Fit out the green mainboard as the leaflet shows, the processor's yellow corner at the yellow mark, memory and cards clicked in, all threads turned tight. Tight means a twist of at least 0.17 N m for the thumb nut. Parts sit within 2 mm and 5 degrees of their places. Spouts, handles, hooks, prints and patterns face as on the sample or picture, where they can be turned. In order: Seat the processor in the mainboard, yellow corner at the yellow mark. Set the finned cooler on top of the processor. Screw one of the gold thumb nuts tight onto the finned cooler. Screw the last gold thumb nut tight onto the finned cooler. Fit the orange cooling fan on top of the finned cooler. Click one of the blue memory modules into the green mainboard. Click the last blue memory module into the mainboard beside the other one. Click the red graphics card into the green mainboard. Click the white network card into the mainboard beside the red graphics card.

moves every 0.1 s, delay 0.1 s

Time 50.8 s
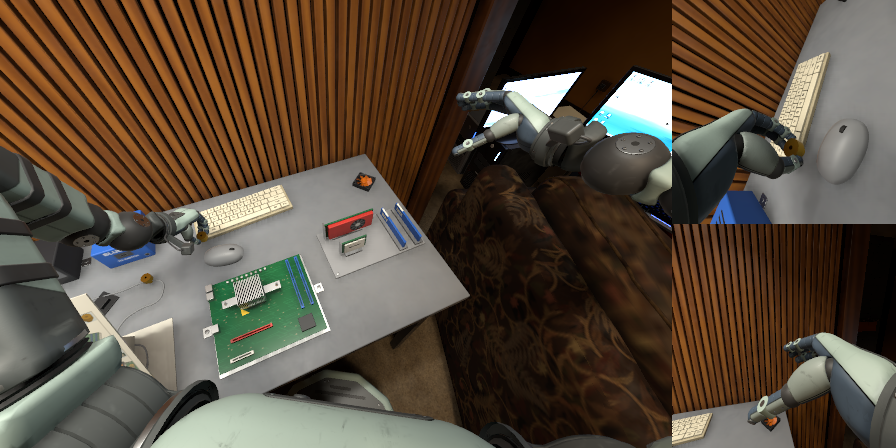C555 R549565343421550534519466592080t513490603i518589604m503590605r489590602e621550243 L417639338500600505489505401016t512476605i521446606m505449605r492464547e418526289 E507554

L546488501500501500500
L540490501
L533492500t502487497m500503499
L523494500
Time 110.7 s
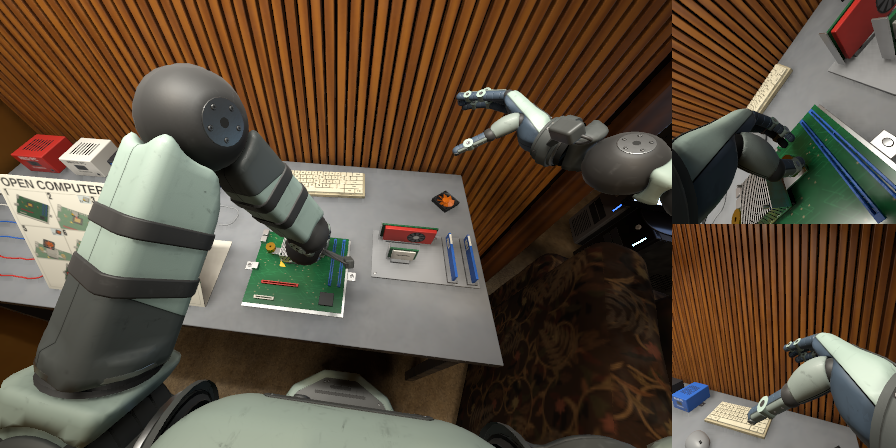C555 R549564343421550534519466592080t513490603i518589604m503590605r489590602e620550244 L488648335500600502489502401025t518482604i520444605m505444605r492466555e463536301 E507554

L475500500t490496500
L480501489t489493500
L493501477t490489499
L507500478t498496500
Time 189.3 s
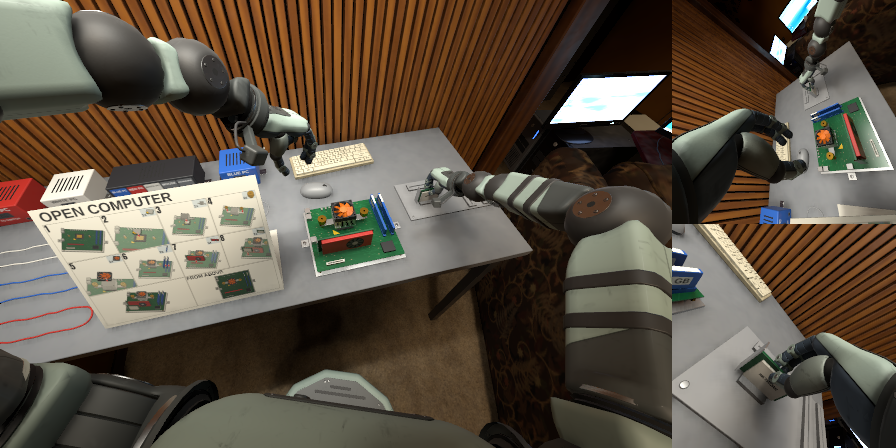C555 R570650384495598521477479595001t513533603i521546605m505546605r492534551e583566294 L480578335501600504429504430032t513483604i520438605m505438605r492466555e422507261 E507554

R500498499r500500498
R500495498
R497491497
R493486496r500501499
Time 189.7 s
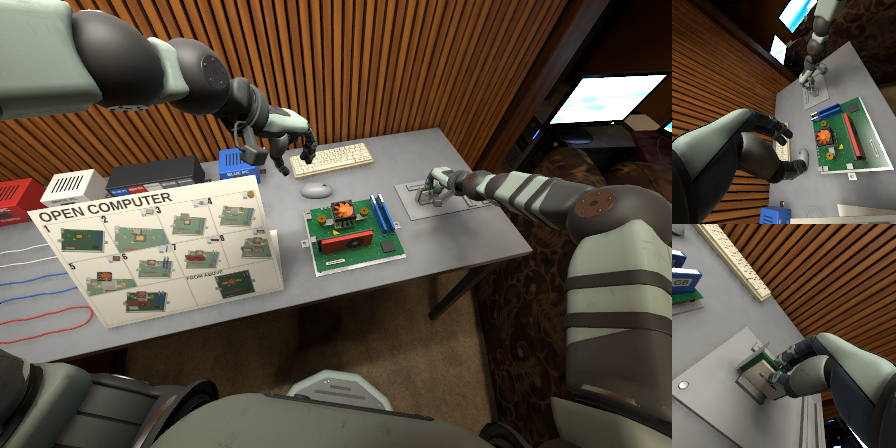C555 R570648384495598521477478595001t513533603i521546605m505546605r492534549e584564293 L480578335501600504429504430032t513483604i520438605m505438605r492466555e422507261 E507554

R486481492
R477475489
R468472485m498477483r500501499
R461471482e493472494
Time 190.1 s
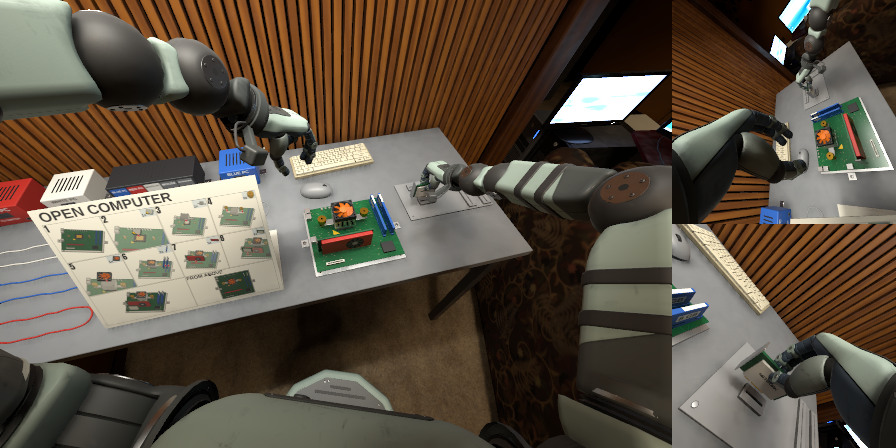C555 R560638380495598521477478595001t513533603i521546605m505546605r492535548e582553291 L480578335501600504429504430032t513483604i520438605m505438605r492466555e422507261 E507554

R458473479
R460475476
R462479471
R464483465
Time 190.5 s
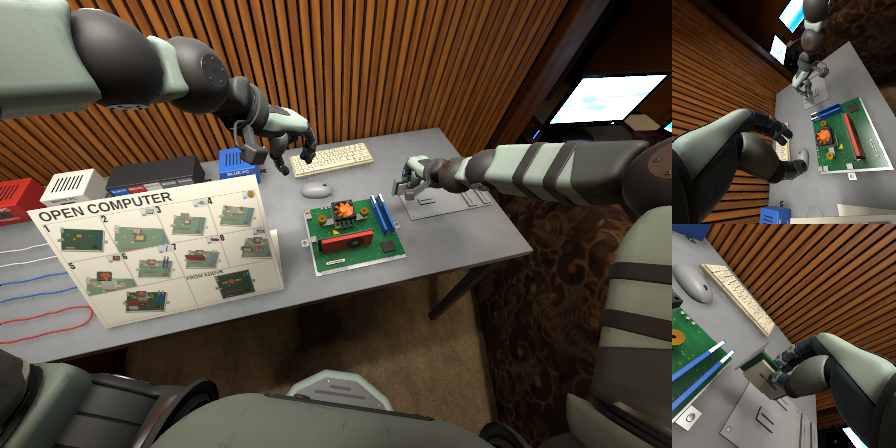C555 R543627369495598521477478595001t513533603i521546605m505546605r492535547e578540288 L481578335501600504429504430032t513483604i520438605m505438605r492466555e422507261 E507554

R466486460
R468488458
R468490457
R468490457
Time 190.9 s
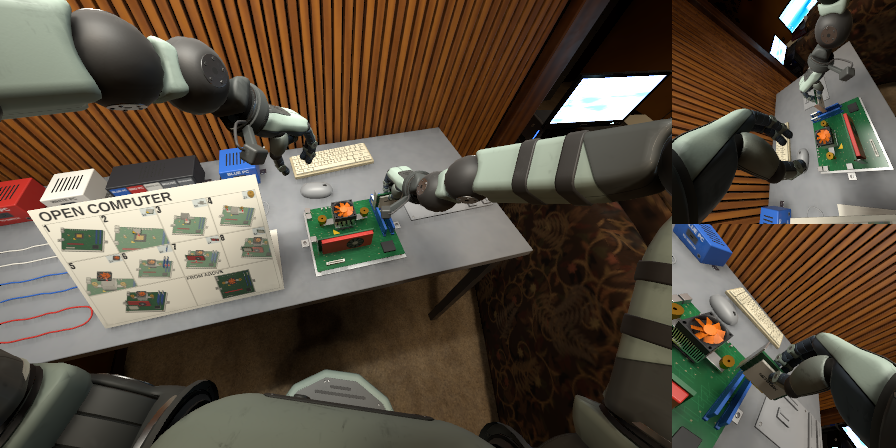C555 R528622352495598521477478595001t513533603i521546605m505546605r492535547e573530283 L481578335501600504429504430032t513483604i520438605m505438605r492466555e422507261 E507554

R468493458
R468498461t507542468i493473483r500501499
R467506467
R467517474e462507512
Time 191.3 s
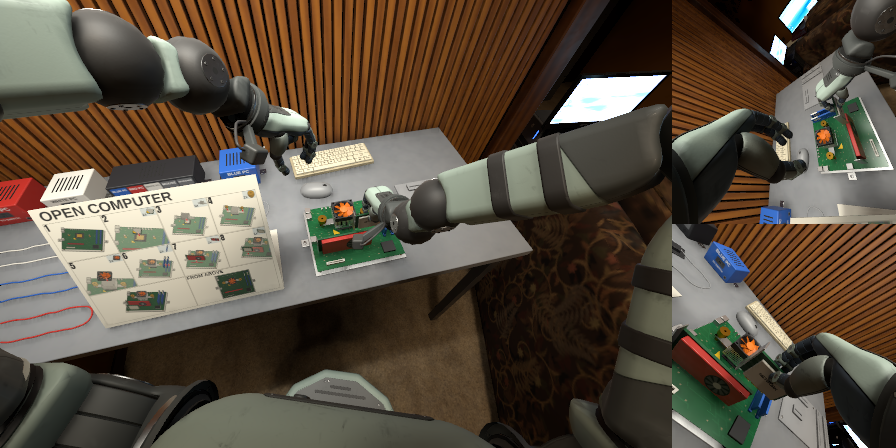C555 R514621335495598521477478595001t513533603i520546605m505546605r492536547e560524282 L481578335501600504429504430032t513483604i520438605m505438605r492466555e422507261 E507554

R468527480
R469534485
R473534489
R480529491
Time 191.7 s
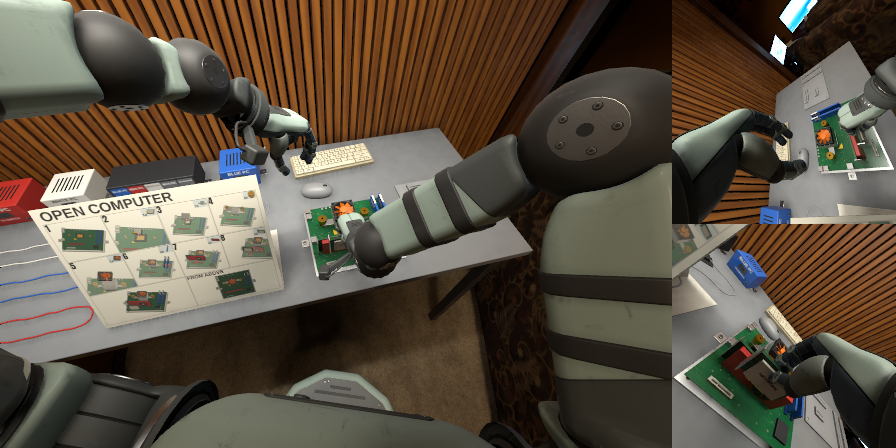C555 R501635328496598521477479595001t513533603i520546605m505546605r492536546e542534289 L481578335501600504429504430032t513483604i520438605m505438605r492466555e422507261 E507554

R488521494e489524512
R496512496e503519511
R500506498e506511507
hold
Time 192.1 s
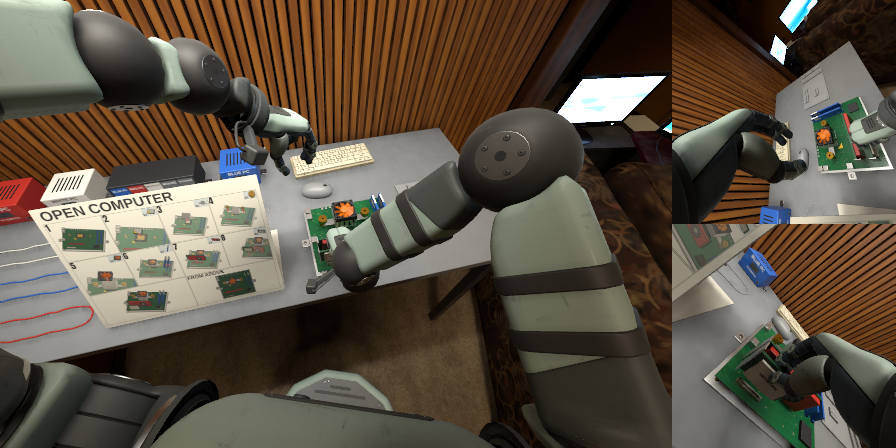C555 R498642327495598521478479595001t513533603i520546605m505546605r492536546e539541293 L481578335501600504429504430032t513483604i520438605m505438605r492466555e422507261 E507554

hold
hold
R501500499
R503501499500499501500
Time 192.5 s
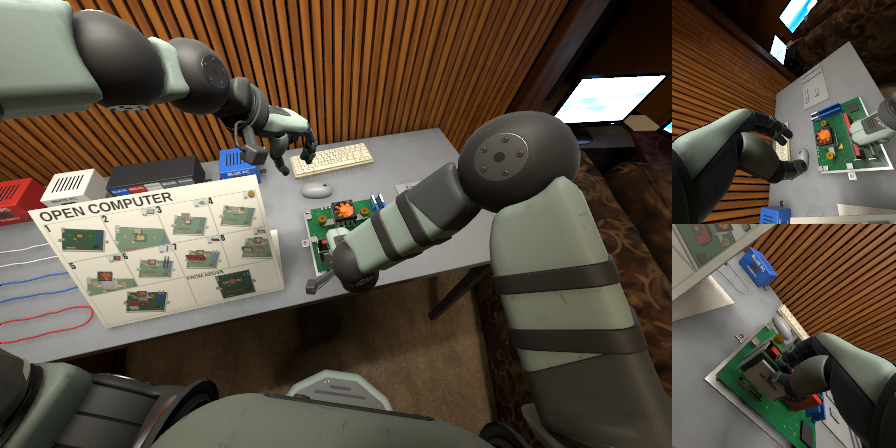C555 R498642327495598521477479595001t513533603i520546605m505546605r492536546e539542293 L481578335501600504429504430032t513483604i520438605m505438605r492466555e422507261 E507554

R504502499499498502500
R504503499499498502500
R503504499
R501504499500499501500
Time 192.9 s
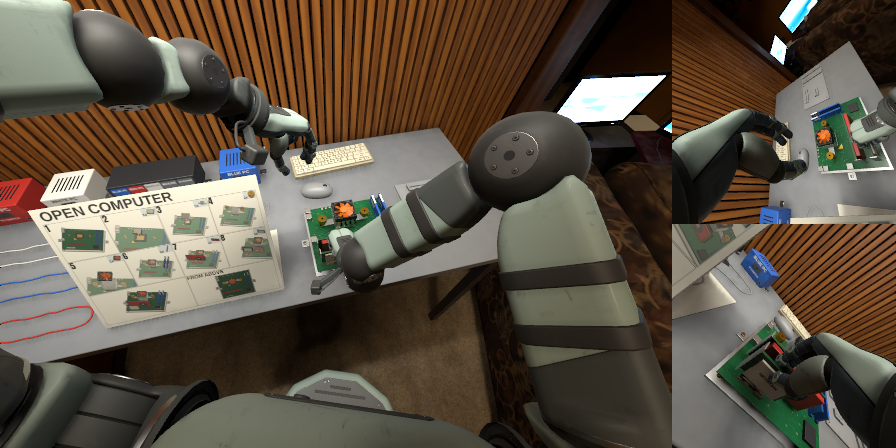C555 R498644327493598520476479595001t513533603i520546605m505546605r492536546e542543294 L481578335501600504429504430032t513483604i520438605m505438605r492466555e422507261 E507554

R500503498
R501502498
hold
hold
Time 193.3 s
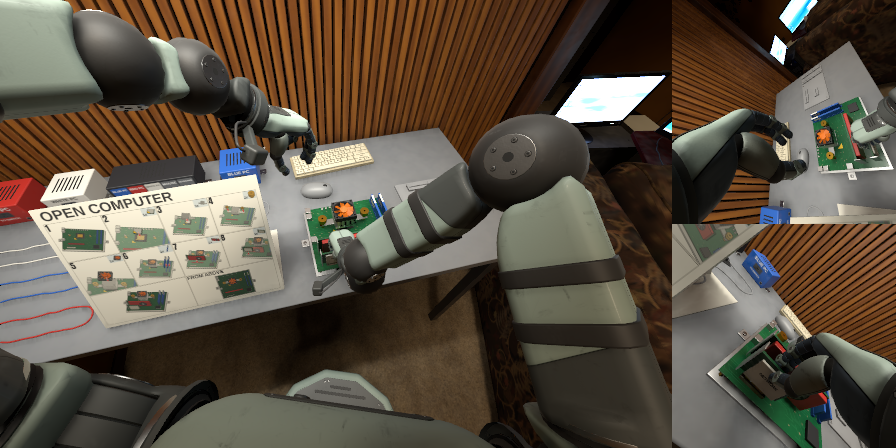C555 R499645327492598520475479595001t513533603i520546605m505546605r492536546e543543294 L481578335501600504429504430032t513483604i520438605m505438605r492466555e422507261 E507554

hold
R501504498499500500500
R501507498
R501510497
R501512496499500499500t507541469i493472482
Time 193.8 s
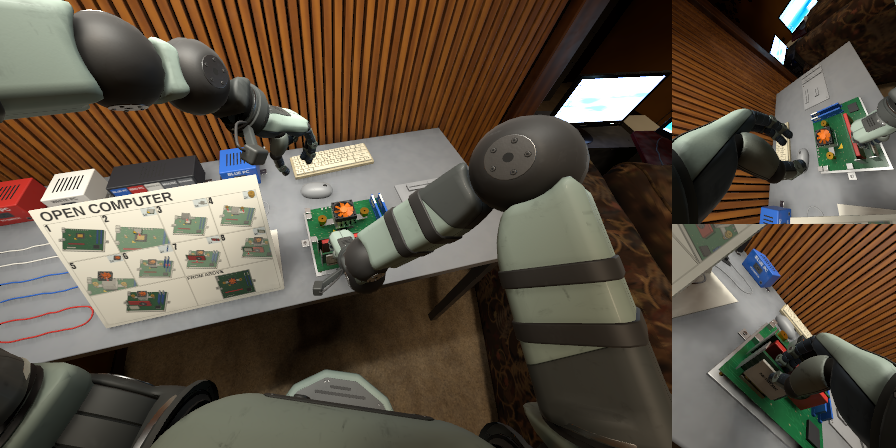C555 R499645327492598520476479595001t513533603i520546605m505546604r492536546e543544295 L481578335501600504429504430032t513483604i520438605m505438605r492466555e422507262 E507554

R501514497498500499500t508543466i494474485m498478485
R500515497
R501515497
R501512497
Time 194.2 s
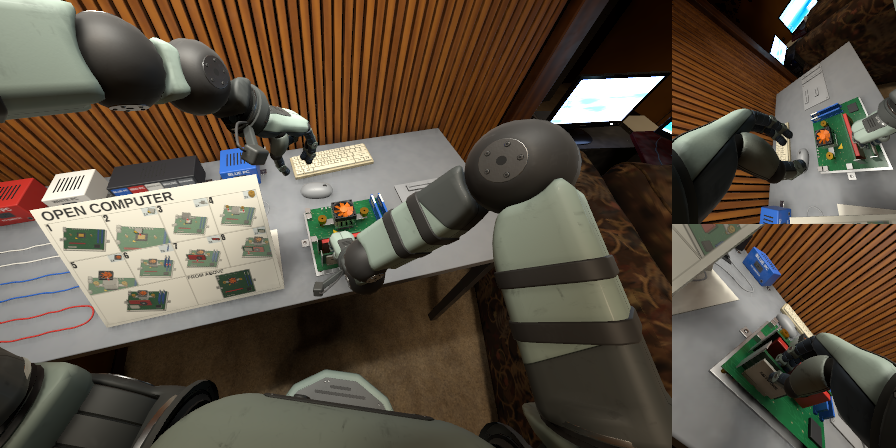C555 R499647328492598520476479595001t514534603i520547606m505547604r492536546e543545296 L481578335501600504429504430032t513483604i520438605m505438605r492466555e422507262 E507554

hold
hold
R501504498499500500500
R500497498500500500500
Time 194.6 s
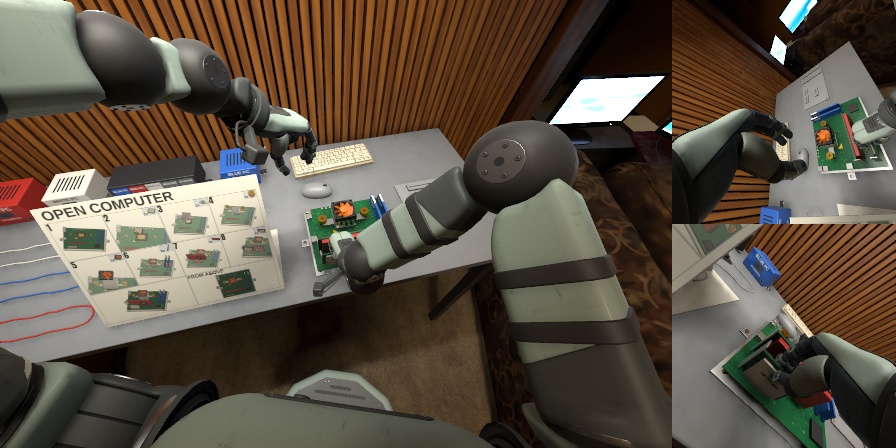C555 R499646327492598520476479595001t514534603i520547606m505547605r492536546e543545296 L481578335501600504429504430032t513483604i520438605m505438605r492466555e422507262 E507554

R500497499
hold
hold
hold
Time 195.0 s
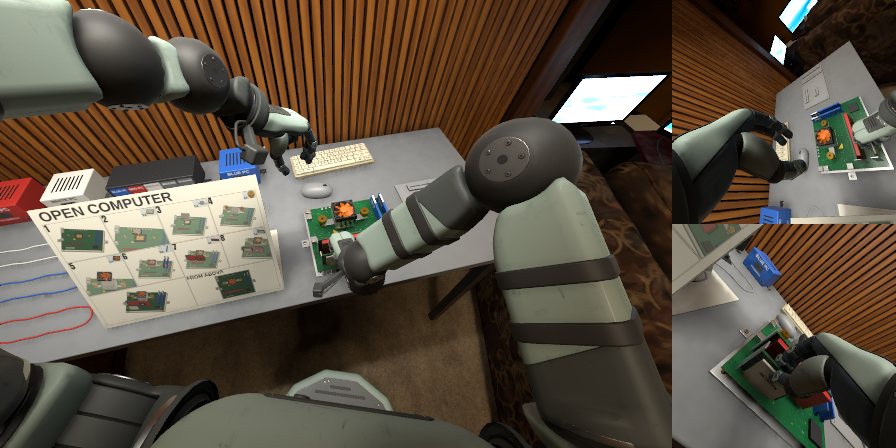C555 R499646326492598520476479595001t514533603i520547606m505547605r492536546e542544294 L481578335501600504429504430032t513483604i520438605m505438605r492466555e422507261 E507554

Rt505535477i495479489m498482489
R500499499t501513495i498493497m499494497
Rt500499500i500501500m499500500
R501498499m500501500
R501494499t500500499i500501500
R501487498m501501499
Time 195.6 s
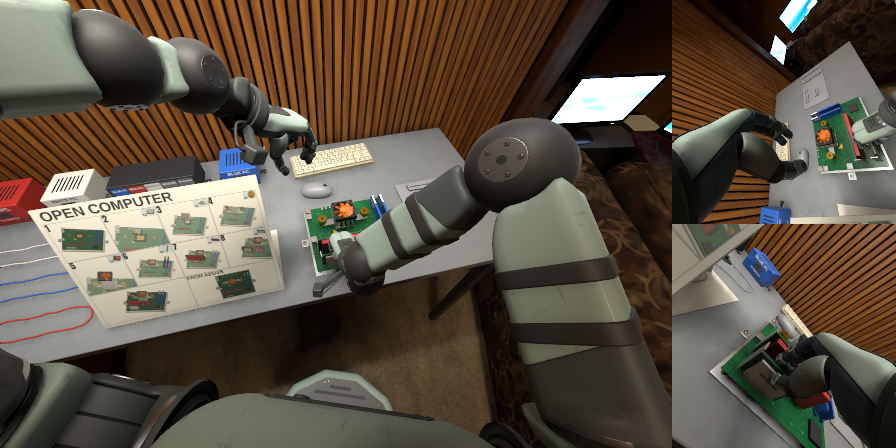C555 R499646327492598520476479595006t514530604i520549606m505549605r492536546e543544294 L481578335501600504429504430032t513483604i520438605m505438605r492466555e422507261 E507554

R501480498t500499499i500503499m500503499
R501476498t500498500i500503500m500503500r500499501
R501479498t500497501i500502500m500501501r500499504
R501485498r500499504
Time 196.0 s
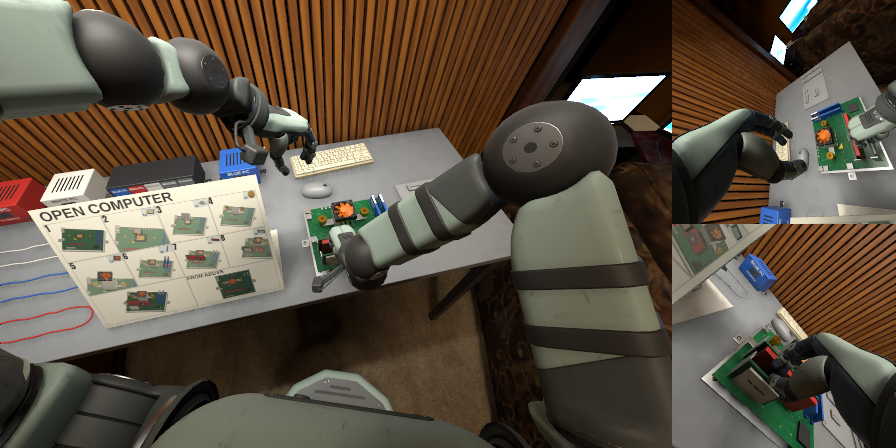C555 R499637327492598520476479595009t513530603i520551606m505551605r492536547e545536291 L481578335501600504429504430032t513483604i520438605m505438605r492466555e422507261 E507554

R500492499t499499501r500499505
Rr500499504
Rr500499504
hold
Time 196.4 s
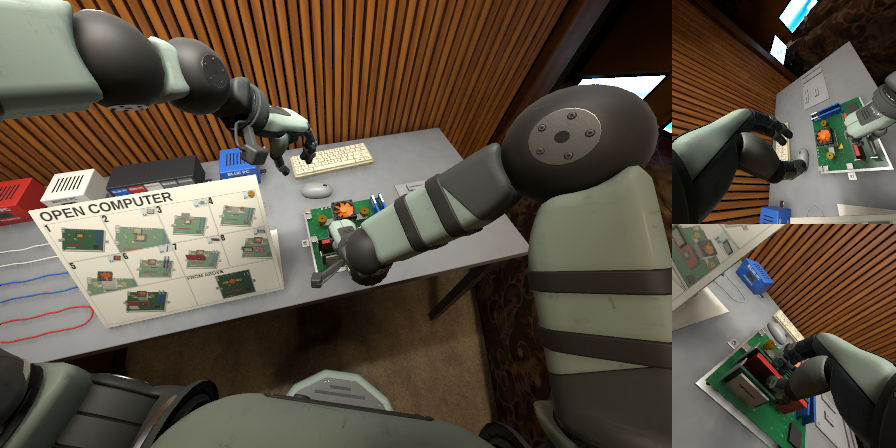C555 R499634327492598520476479595010t513528604i520551606m506551605r492534553e545535290 L481578335501600504429504430032t513483604i520438605m505438605r492466555e422507261 E507554

Ri500499500
Rr500500501
hold
R502500499
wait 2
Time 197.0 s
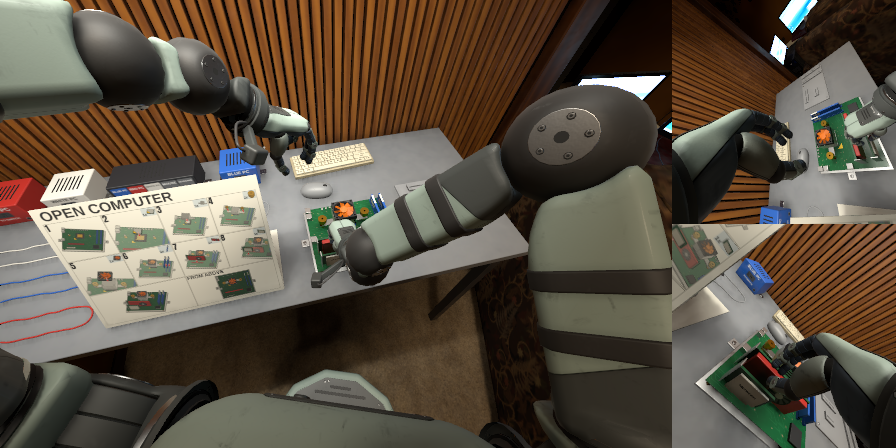C555 R499634327492598520476479595010t513528604i520551606m506551605r492534555e546535290 L481578335501600504429504430032t513483604i520438605m505438605r492466555e422507261 E507554

hold
R506497499t500496501i500504500m500504500
R513495499t500493501i500507500m500507500
R524492500t500490500i500510500m500510500
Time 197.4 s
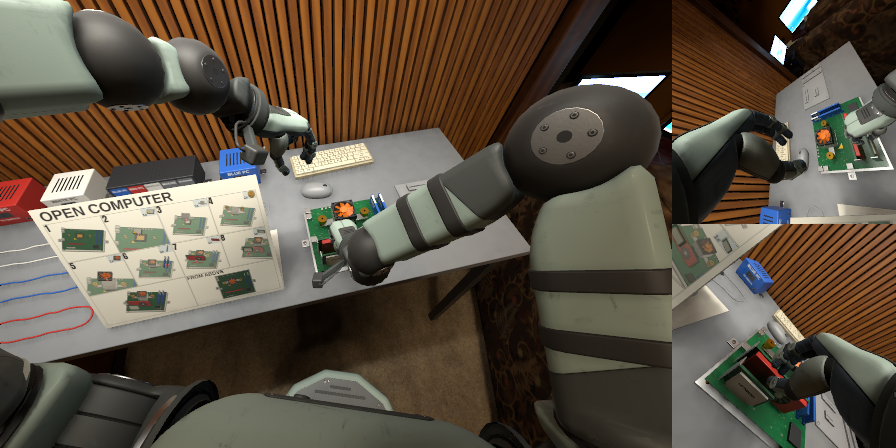C555 R501634327492598520476479595014t513526605i520553606m506553605r492534555e548534289 L481578335501600504429504430032t513483604i520438605m505438605r492466555e422507261 E507554

R534489501t500489500i500511500m500511500
R544486501t500488500i500511500m500511500
R550484501t500489500i500510500m500510500e563493482
R552484501e567497476
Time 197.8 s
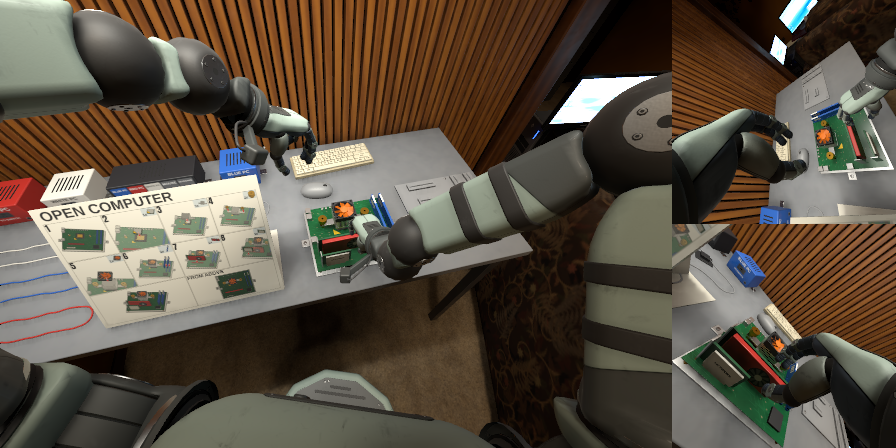C555 R517629328492598520476479595040t512513605i520566606m506566605r492534555e570529284 L481578335501600504429504430032t513483604i520438605m505438605r492466555e422507261 E507554

R552484501e565501469
R551483501t500499500e561504463
R549484501e554507460
R544486501e543508462
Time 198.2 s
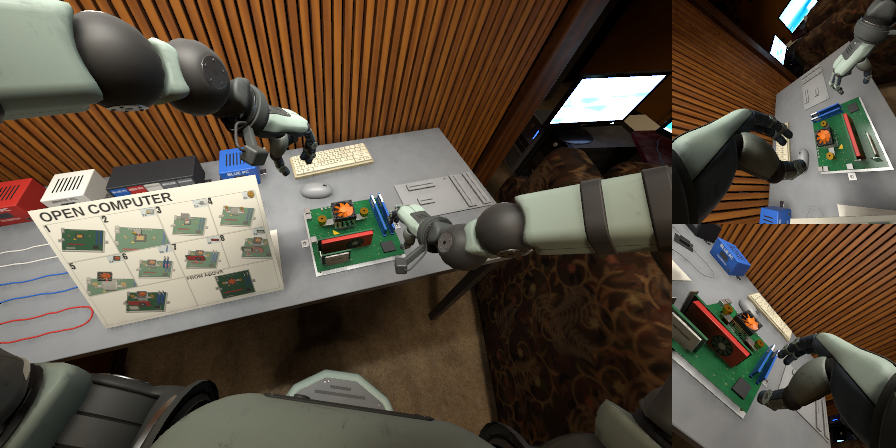C555 R539622329491598520476478595050t512508605i520570606m506571605r492534555e596531268 L480578335501600504429504430032t513483604i520438605m505438605r492466555e422507261 E507554

R537488501e532508467
R526491501
R516494500
R507497500
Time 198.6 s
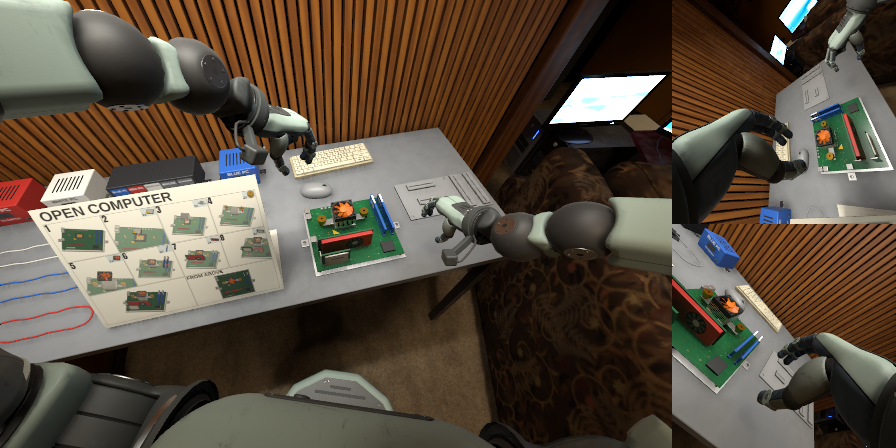C555 R553617330491598520475478594050t512508605i520571606m506571605r492534555e606533257 L480578335501600504429504430032t513483604i520438605m505438605r492466555e421507261 E507554

hold
hold
R500499499
hold
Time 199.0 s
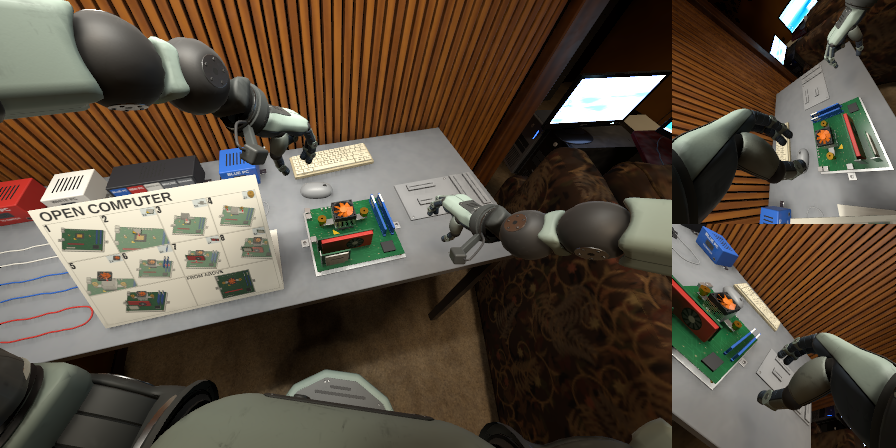C555 R554617330491598520475479595050t512508605i520571606m506571605r492534555e607533257 L481578335501600504429504430032t513483604i520438605m505438605r492466555e422507261 E507554

hold
hold
hold
hold
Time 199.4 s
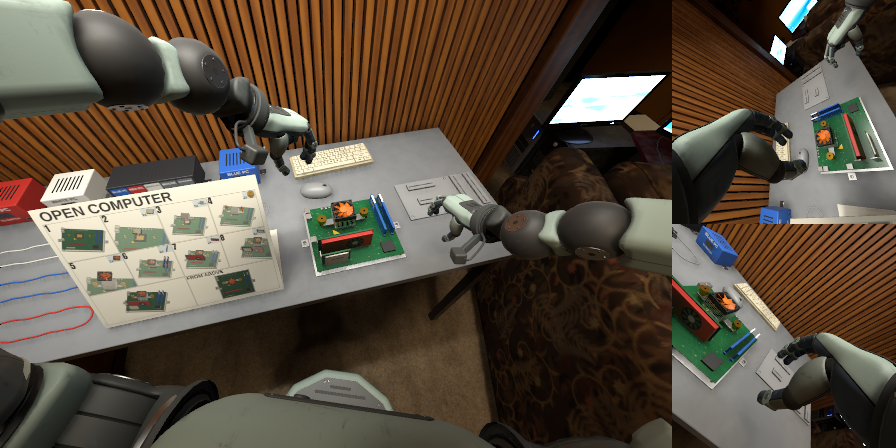C555 R554617330491598520475478595050t512508605i520571606m506571605r492534555e607533257 L480578335501600504429504430032t513483604i520438605m505438605r492466555e422507261 E507554

hold
hold
hold
hold
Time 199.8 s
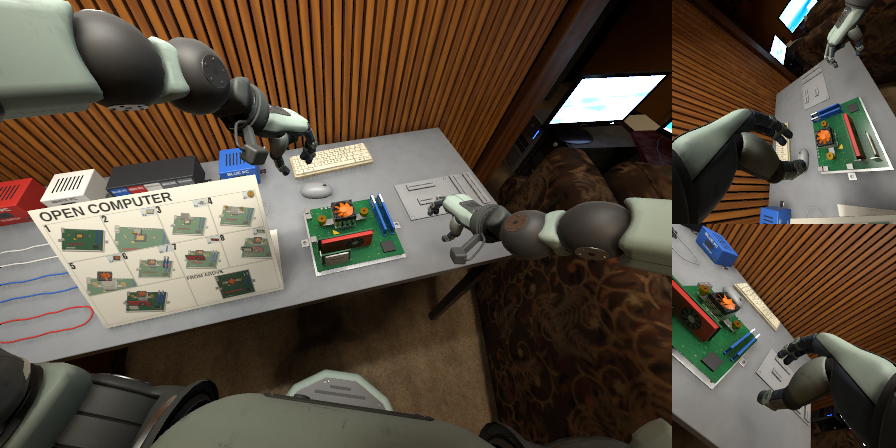C555 R554617330491598520475479595050t512508605i520571606m506571605r492534555e607533257 L480578335501600504429504430032t513483604i520438605m505438605r492466555e422507261 E507554

done
